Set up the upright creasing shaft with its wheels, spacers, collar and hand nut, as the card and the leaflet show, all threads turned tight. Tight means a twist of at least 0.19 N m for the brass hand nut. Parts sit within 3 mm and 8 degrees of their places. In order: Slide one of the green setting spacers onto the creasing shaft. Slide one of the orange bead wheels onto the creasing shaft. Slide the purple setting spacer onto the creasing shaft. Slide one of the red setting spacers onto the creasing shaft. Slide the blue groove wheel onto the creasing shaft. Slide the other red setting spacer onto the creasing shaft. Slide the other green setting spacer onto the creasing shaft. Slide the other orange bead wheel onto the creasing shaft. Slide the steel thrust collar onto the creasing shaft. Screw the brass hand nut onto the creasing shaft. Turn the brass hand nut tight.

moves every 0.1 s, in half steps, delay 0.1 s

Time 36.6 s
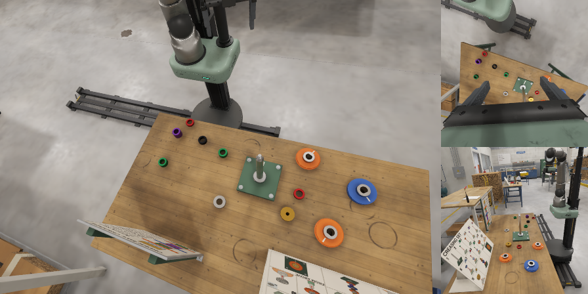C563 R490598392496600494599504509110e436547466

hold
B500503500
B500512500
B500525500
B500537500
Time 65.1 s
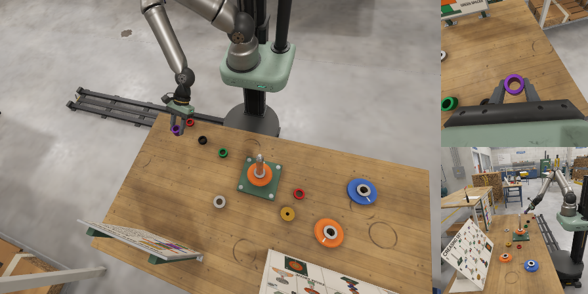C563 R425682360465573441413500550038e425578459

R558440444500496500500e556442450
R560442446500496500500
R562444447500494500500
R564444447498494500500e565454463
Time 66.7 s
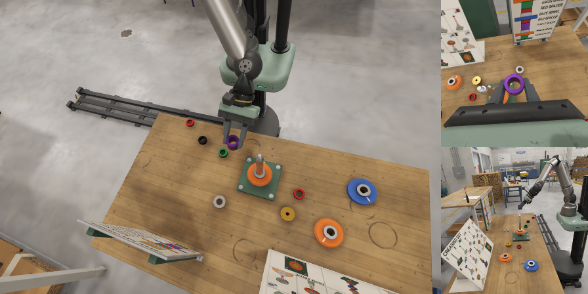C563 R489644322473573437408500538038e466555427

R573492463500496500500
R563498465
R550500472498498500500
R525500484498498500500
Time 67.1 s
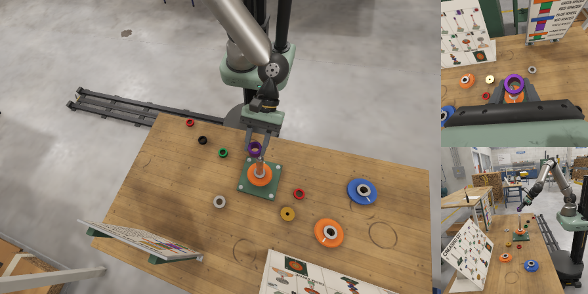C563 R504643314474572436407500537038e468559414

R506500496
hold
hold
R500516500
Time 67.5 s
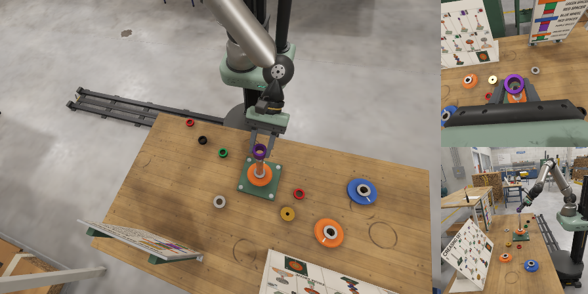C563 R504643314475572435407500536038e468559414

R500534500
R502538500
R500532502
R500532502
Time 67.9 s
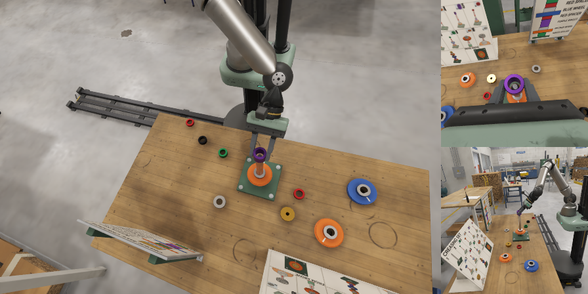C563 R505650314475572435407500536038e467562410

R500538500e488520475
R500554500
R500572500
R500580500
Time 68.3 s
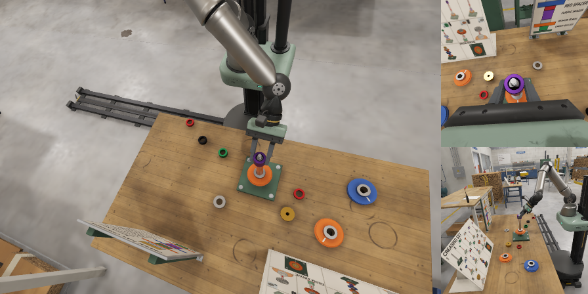C563 R504665314475572435407500536038e465568402

R500582500e486548445
R500580500e484552447
R500572500e490548453
R500556502
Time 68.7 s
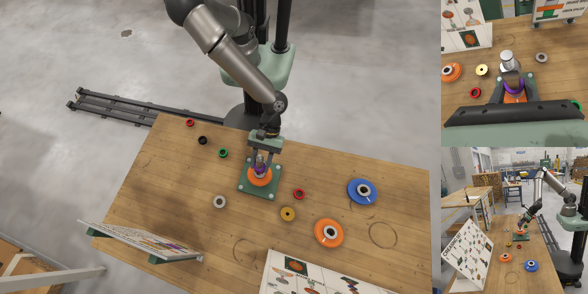C563 R504682314475572435407500536038e463578390

R500538502
R500520500
R500510500502500500518
R500502500
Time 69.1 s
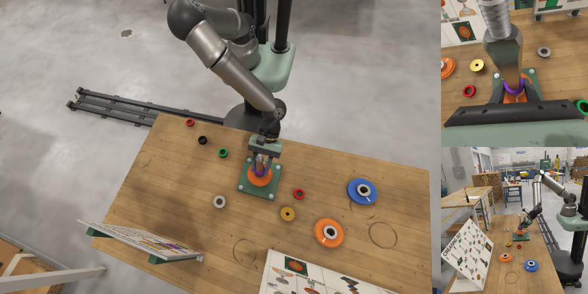C563 R504686314475573436407500536054e463582387

hold
R500498500
hold
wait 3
R508490521500500500508
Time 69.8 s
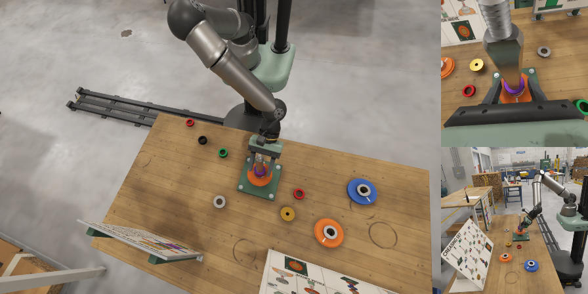C563 R505685314475573436407500536057e463582387

R519480540
R539480545498494500500e513480513
R557492536498488500500e518492499
R573506514500482500500e526510478
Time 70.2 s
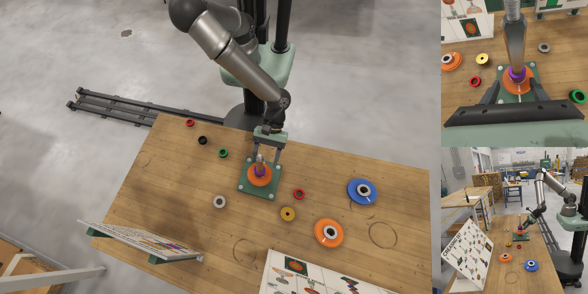C563 R513682323478572434405500532064e466578389

R581520488500478500500e527528460
R579530466498474500500e526542454
R572532453498472500500e521546455
R563530443498474500500e517546459
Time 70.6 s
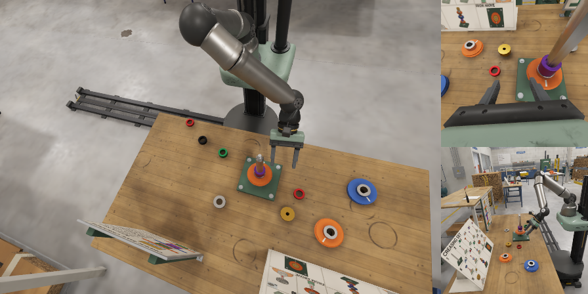C563 R530688317491571431401500513064e472586380

R555528436498474500500e515546465
R542522445498478500500e510538475
R527516460498486500500
R514508479498492500500
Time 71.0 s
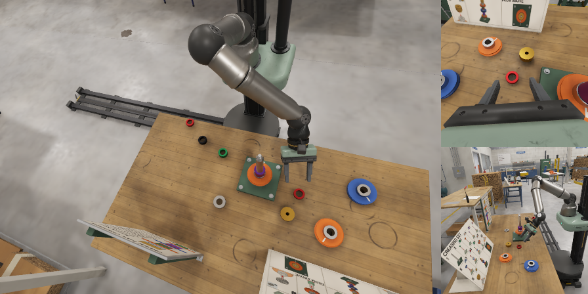C563 R540693305501571429400500498064e475594373

R505502492
hold
hold
R499518488
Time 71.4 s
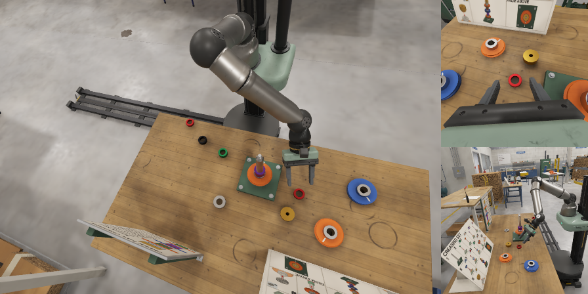C563 R540693304502570429400500496064e475595373

R500538476
R500548472
R502544474e502544478
R500534480
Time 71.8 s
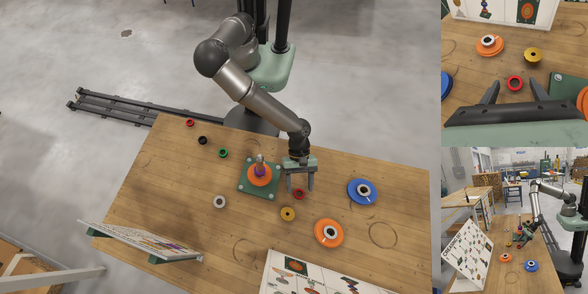C563 R540703298502570429400500496064e476603368

R499524488500500498460
R500512494500500498460
R500504494500500500460
R500500498500500500490
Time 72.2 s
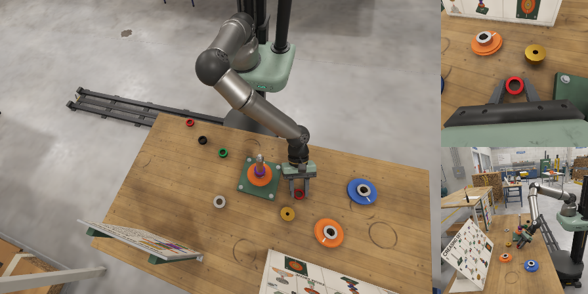C563 R540706296503570429400500497038e476606367

R500500500500500500490
R500500500500500500490
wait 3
R500474500
R498446500
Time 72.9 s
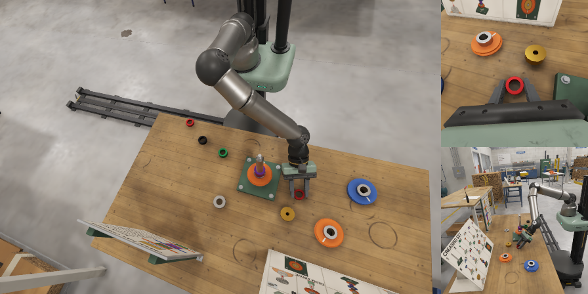C563 R540704296503570429400501497038e476604368

R494426504e492444529
R488416505e485438537
R483408509e487430545
R481406511500498500500e488426553
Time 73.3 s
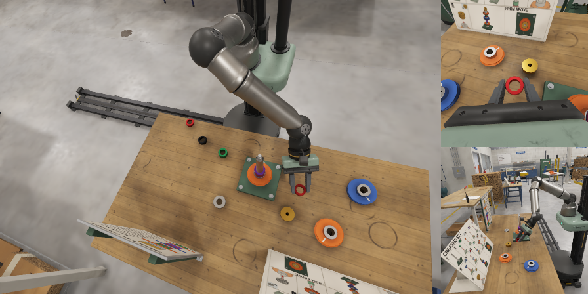C563 R538683298503570429400501496038e474590376

R477408510e488428557
R475408510e489432561
R475408512e491436566
R473408514500498500500e491440569
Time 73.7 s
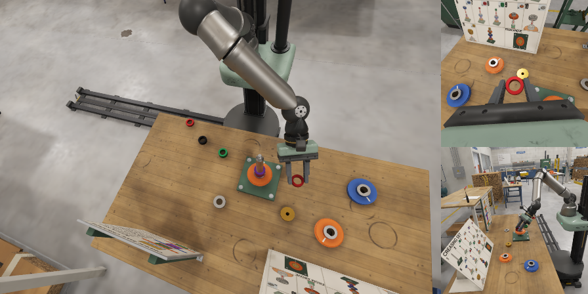C563 R533665300504570429400501496038e471575390

R467410516e491442571
R463414517e490448573
R448434524500498502500
R435456531
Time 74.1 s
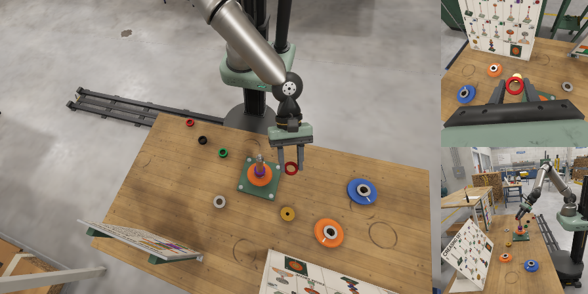C563 R522645305504570429400500494038e469563407

R429476535
R427492535
R437500531e486484553
R452502524e487490537
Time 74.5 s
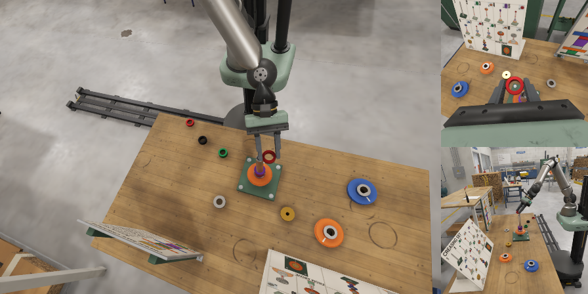C563 R508643312504570429400500494038e466557421

R473502512e495494520
Re498498506
R500502500
hold
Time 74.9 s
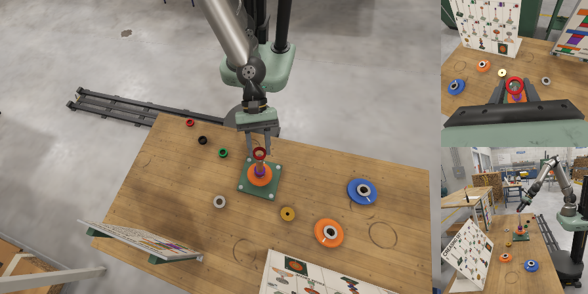C563 R505644314504570429400500494038e466556424

R500504500
R500518502500498498500
R500534504498498496500
R500538502
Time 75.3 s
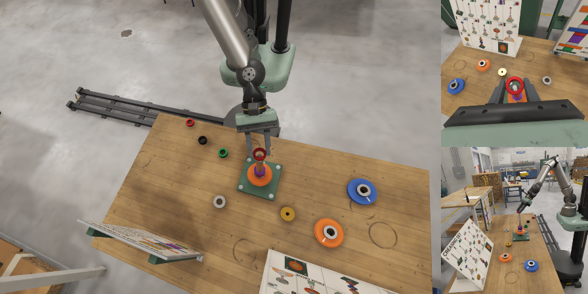C563 R505649314506570429400501493038e465557422

R502534500
R500534500
R500540500
R500558500
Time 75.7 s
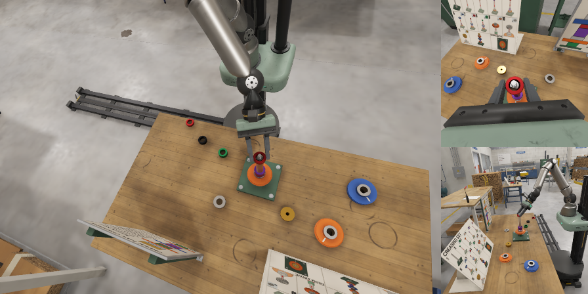C563 R505656314506570429400502493038e460562416

R500574500e448556444
R500580500e446566440
R500576500e454566444
R500560502e469552458
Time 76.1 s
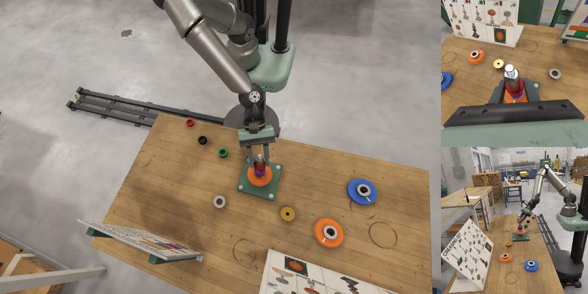C563 R505673314506570428400502493038e449575403

R500540502e482534475
R500522502e491520485
R500512500502500500517e494510494
R500502500e500502498
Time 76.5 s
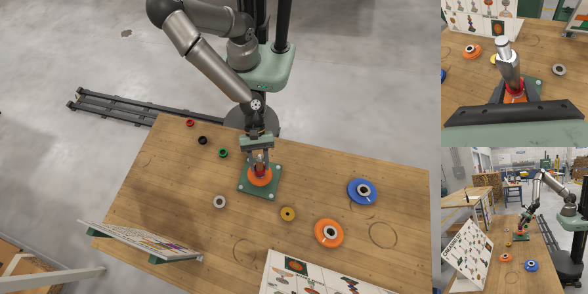C563 R505679314506570429400501493055e446581399

R500498500e502498502
Re502496502
hold
hold
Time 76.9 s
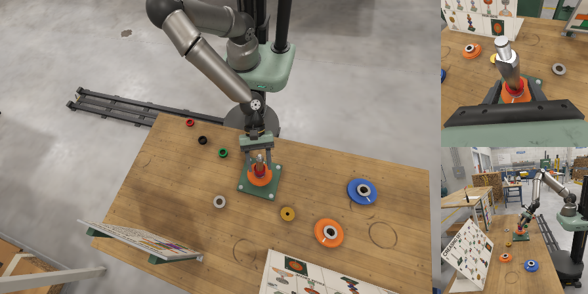C563 R505679314506570429400502493055e447580399

hold
R500486526500500500512
R504474552500498500500
R528466558498486500500
R553466546500474500500e511468539
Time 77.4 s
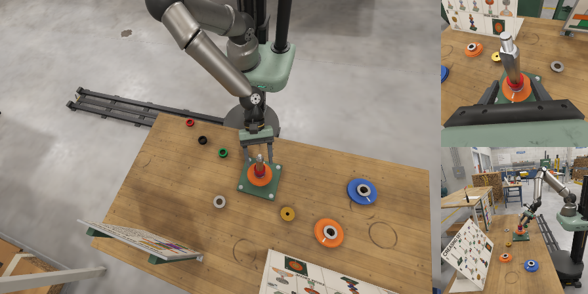C563 R506675322508570429400502491067e448574407

R566474527500468500500e513480519
R571484509500466500500e516490497
R575494494500464500500e516502479
R573500487500462500500e516508469
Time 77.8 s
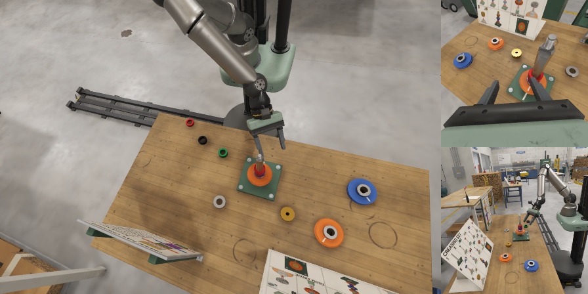C563 R521670327525570433406501467067e451571407

R569506483500462500500
R568510479500464500500
R566512477500464498500
R566514477498464500500
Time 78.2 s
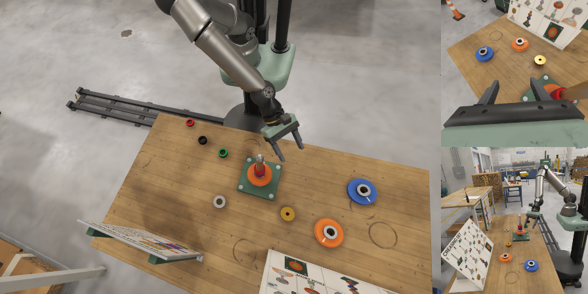C563 R537671322543570443419501441067e458574398

R564516475498464500500
R566518475500464500500
R562520473500464500500
R562520473500464500500
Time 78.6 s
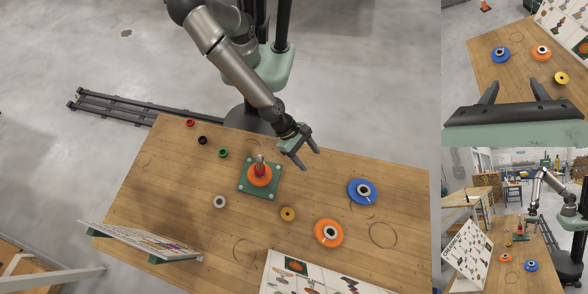C563 R552675317557570457439501421067e469577388

R562520471500464500500e565524457
R562522471500464500500e563532457
R560522470498464500500e558540454
R561524468498466500500e556548454
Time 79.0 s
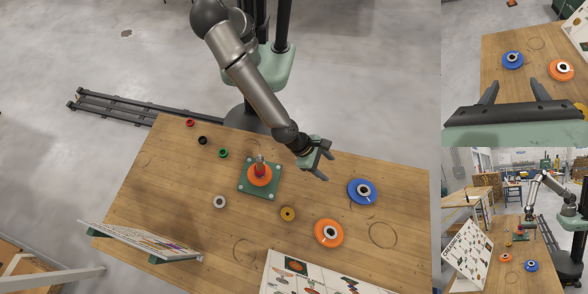C563 R568681309568569477467501406067e483584378

R561526468500466500500e556556454
R559526468500464500500e556564454
R559524468498464498500e557570456
R556524470498466498500e557576462
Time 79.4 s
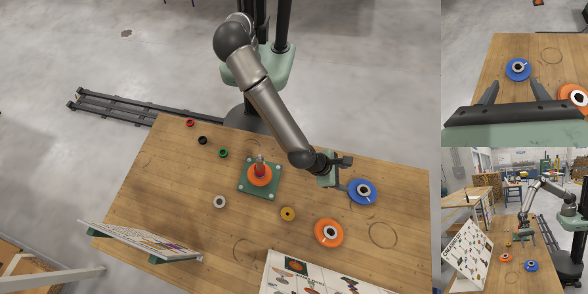C563 R579686303572569494491501400067e496598368

R548522476500472500500
R536516481500480500500
R519508489498488500500
hold
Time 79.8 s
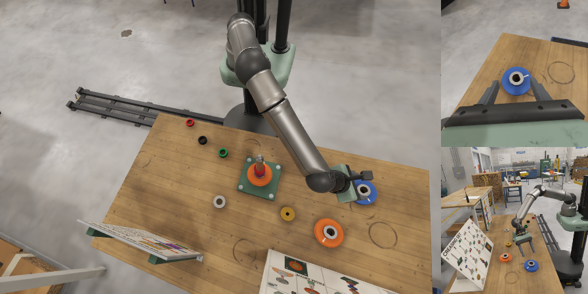C563 R589690298572569508511500401067e505611364

hold
hold
hold
R502500500500510500500
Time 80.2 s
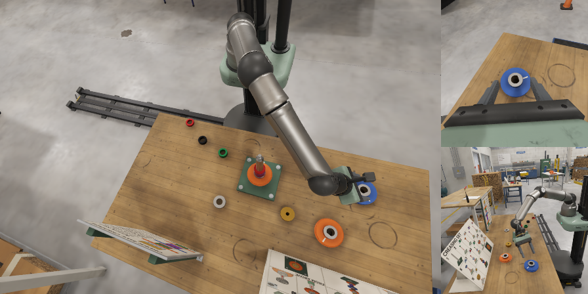C563 R589690298572569508512500401067e505611364

R506500498500522500500
R508498499500526500500
R508498499500528500500
R508500499500532500500
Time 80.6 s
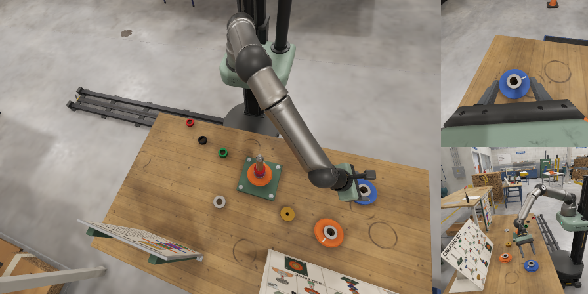C563 R591690298572569495493500400067e504605366

R508500499500536500500
R508500499500536500500
R508500499500536500500
R508500499500536500500
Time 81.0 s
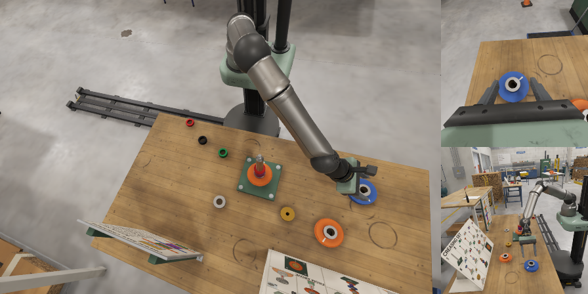C563 R592690297568569475466500406067e504598369

R508500501500536500500
R508500501500536500500
R506500500500536500500
R504500498500536502500
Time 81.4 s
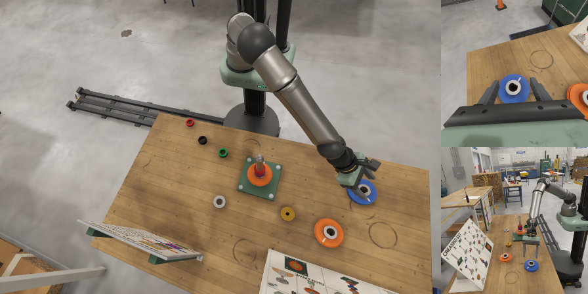C563 R594690297559569457441500419067e508594372

R506500500502536502500
R508500501500536500500
R504500500500536500500e543488517
R504500500500536500500
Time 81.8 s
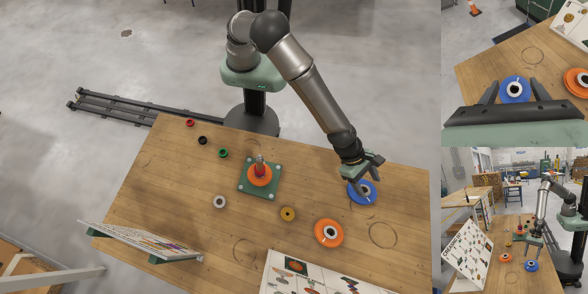C563 R595690297542569442419501442067e517590376

R506498502500536500500
R506500502500536500500
R504500502500536502500
R504502504500536502500
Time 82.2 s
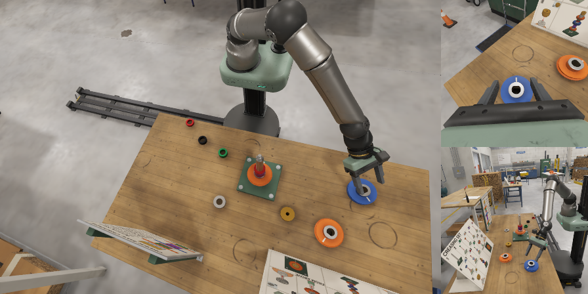C563 R596690298527569433407501463067e529589381

R504500504500536500500
R502502504500536500500
R504500504500536502500
R506500504500536502500
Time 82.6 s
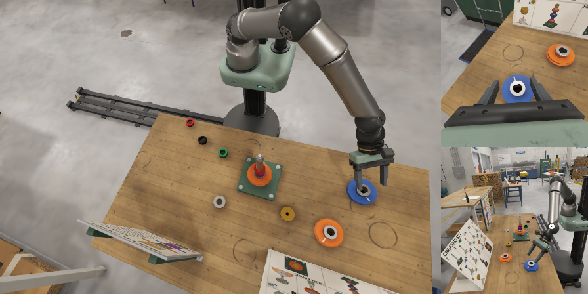C563 R597690299507569428400500491067e537592383

R504500504500536500500
R502500504500536500500
R504500506500536500500
R506500506500536500500
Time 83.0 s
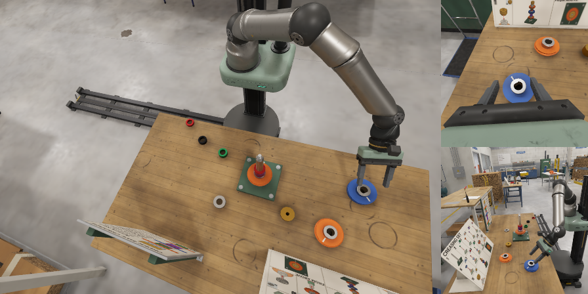C563 R597690300484570430402500522067e544597383

R503500508500536500500
R503500508500536500500
R504500506500536502500
R506502506500532502500
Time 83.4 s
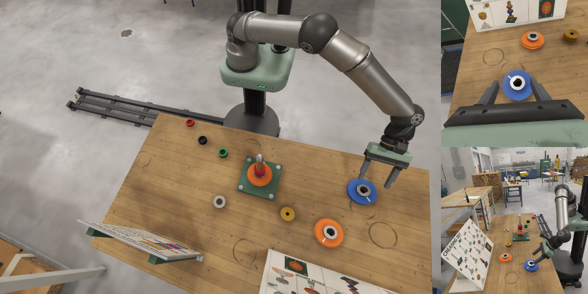C563 R598690302465570437412500548067e551606384

R504500506500528500500
R502500506500524500500
R500504504500522500500
R494520494
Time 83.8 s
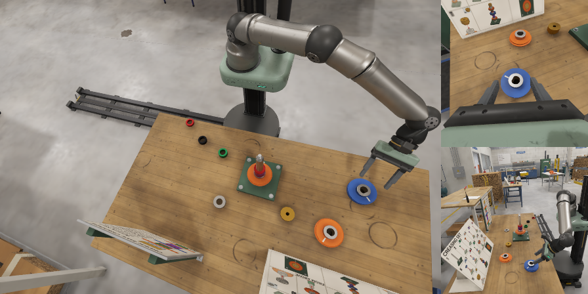C563 R599690303455570444422500562067e556615384

R485536481
R480544476
R486544479498500500500
R491536485
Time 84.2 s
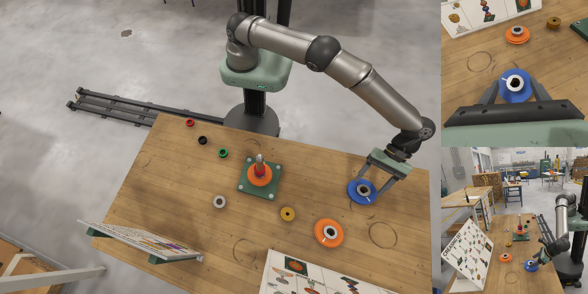C563 R595699299455570444422500563067e556622381

R493524491500500500460
R494510496500500500460
R496504496500500500460
R498502496500500500490
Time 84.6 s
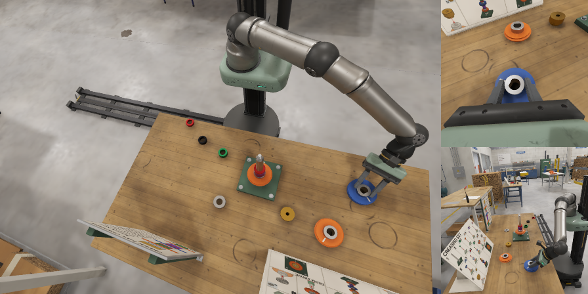C563 R594702297454569444423500563043e556625381

R498502498500500500490
R500502500500500500490
R500502500
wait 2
R496474500500498500500
R492446499500492500500
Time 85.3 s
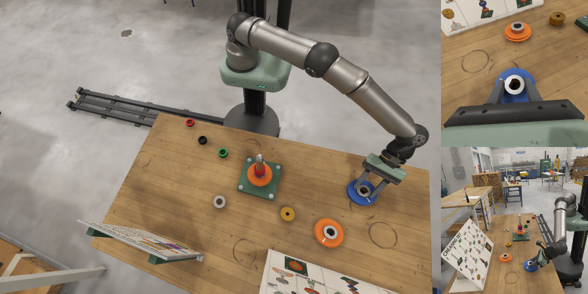C563 R594702297454570444422500563043e555623381

R480428498498482500500
R468434504500472500500
R460446505500468500500
R460456505500466500500
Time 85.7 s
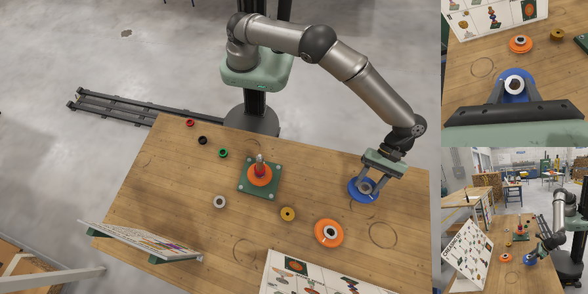C563 R589688297465569437413500549043e544601382

R460464503500466500500
R460464505500466500500
R460464505500466500500
R460464505500466500500
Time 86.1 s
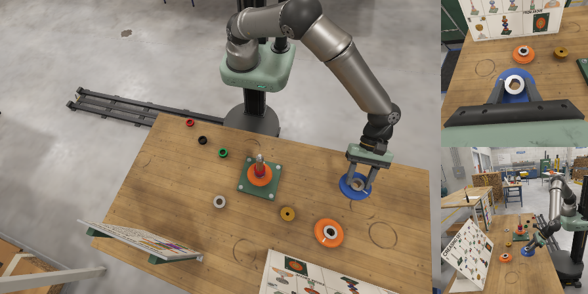C563 R580680298483569430403501524043e531584385

R460464505500464500500
R459464507500464500500
R459464507500466500500
R459464507500466500500
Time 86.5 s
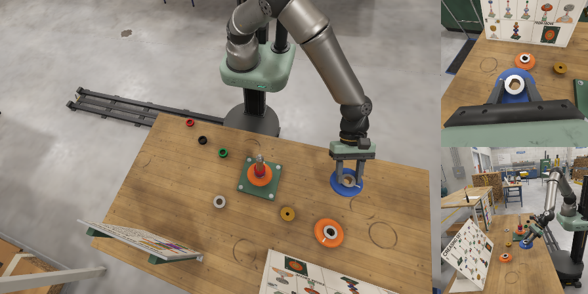C563 R569671300506569428400501493043e518572391

R459464507500466502500
R459464509500466500500
R459464509500464500500
R457464509500464500500
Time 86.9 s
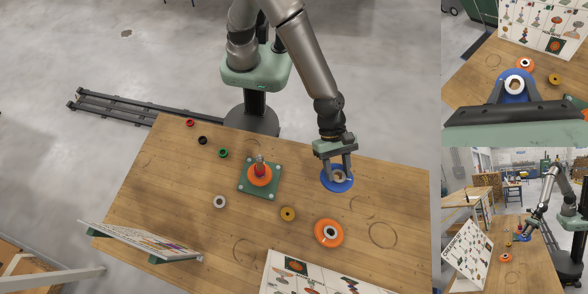C563 R562665301522569432405501470043e506565398

R459464509500466500500
R459464509500466500500
R459464509498464500500
R459464509500466500500
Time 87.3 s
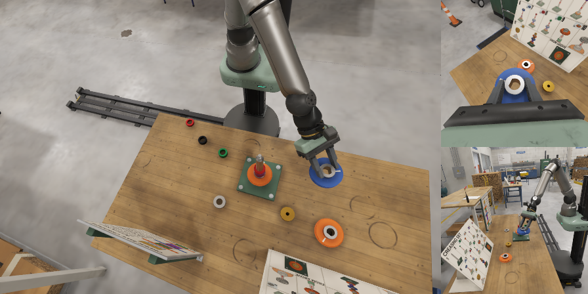C563 R552657304540570440417500445043e494561403

R457464509500466500500
R461464509498464498500
R457464509498464498500
R457464509500466500500
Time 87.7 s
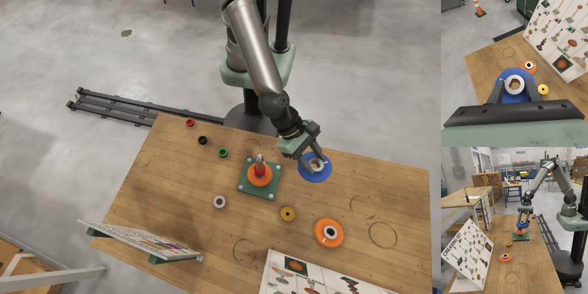C563 R543650306555569453435500424043e486559406

R457464509500466500500
R455470509500466498500
R453474510500464498500
R453476510498464500500
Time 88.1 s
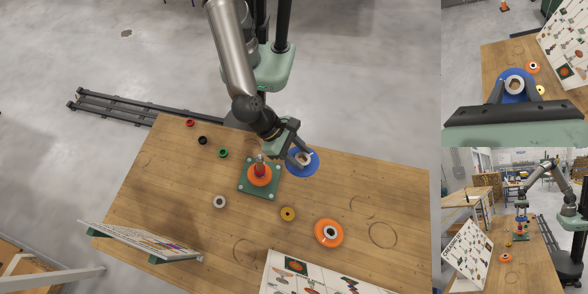C563 R533642309565569470458501409043e480561405

R453480510498466500500
R451482512500466498500
R449488510500464498500
R447492510500464498500
